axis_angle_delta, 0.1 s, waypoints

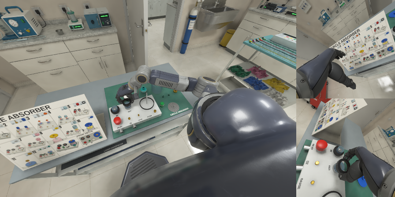R 465 -95 118, 0 0 -100, 55 84 0, 50, tips 15 13 124, 24 77 126, 7 78 125, -10 42 56, -22 42 51. L 319 370 309, 0 0 -100, -100 0 0, 96, tips 15 12 123, 21 -106 124, 4 -106 125, -13 -107 122, -28 -104 102. Base. Head -30 54. Camera 96 -36 629, 51 -30 -81, -50 -86 0

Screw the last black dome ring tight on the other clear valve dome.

right position: 0.0 0.0 0.1; gripper: 3.6; thumb: 0.1 1.3 -0.1; index: -0.1 -0.6 0.0; middle: 0.0 -0.7 -0.1; ring: 0.0 0.0 0.0; little: 0.0 0.0 0.0
left position: 0.0 0.1 0.0; rotation: 0.38 -0.92 -0.04 0.1
base: 0.0 0.1 0.0
head: 0.3 0.0
